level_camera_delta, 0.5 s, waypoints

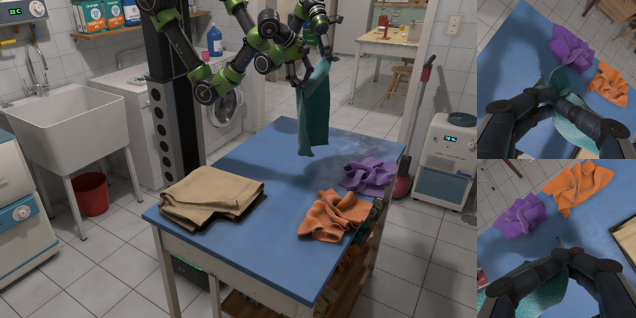R 211 392 1163, 27 94 -19, -87 15 -48, 0, tips 0 -2 139, 12 2 142, -12 11 145. L 326 341 1327, 27 94 -19, -10 -17 -98, 0, tips 0 5 141, 12 -9 144, -12 -9 144. Base. Camera 1638, -2 51 86, 100 3 0

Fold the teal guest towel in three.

R483479512497500496500t500518489i500488494m500477488 L483481512497500496500t500479487i500519490m500519491 B500500500
